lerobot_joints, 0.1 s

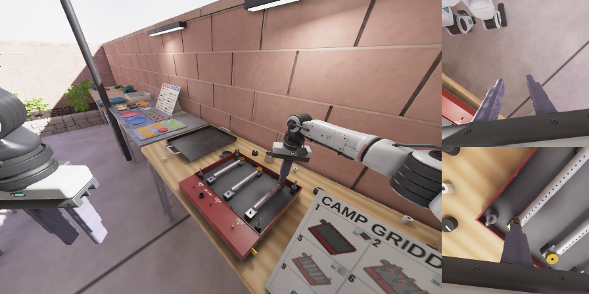R joints 88 29 -91 50 -90 87 -142, 618 -282 927, 0 0 -100, 29 96 0, 0. L joints 115 68 -93 128 -70 100 -118, 330 270 1065, 0 0 -100, 0 100 0, 47. Torso joints 386. Base. Camera 160 -3 1378, 85 -3 -52, -3 -100 0
{"right_j1.pos": 87.8, "right_j2.pos": 28.6, "right_j3.pos": -90.7, "right_j4.pos": 49.8, "right_j5.pos": -90.3, "right_j6.pos": 87.4, "right_j7.pos": -141.9, "right_grip.pos": 0, "left_j1.pos": 115.0, "left_j2.pos": 67.7, "left_j3.pos": -93.4, "left_j4.pos": 128.1, "left_j5.pos": -70.4, "left_j6.pos": 99.6, "left_j7.pos": -118.2, "left_grip.pos": 36, "t1.pos": 386.0, "forward.pos": 0.0, "left.pos": 0.0, "turn_left.pos": 0.0}

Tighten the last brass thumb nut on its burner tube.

{"right_j1.pos": 87.6, "right_j2.pos": 28.6, "right_j3.pos": -90.6, "right_j4.pos": 49.8, "right_j5.pos": -90.4, "right_j6.pos": 87.3, "right_j7.pos": -164.4, "right_grip.pos": 0, "left_j1.pos": 115.0, "left_j2.pos": 67.7, "left_j3.pos": -93.4, "left_j4.pos": 128.1, "left_j5.pos": -70.4, "left_j6.pos": 99.6, "left_j7.pos": -118.1, "left_grip.pos": 36, "t1.pos": 385.9, "forward.pos": 0.0, "left.pos": 0.0, "turn_left.pos": 0.0}
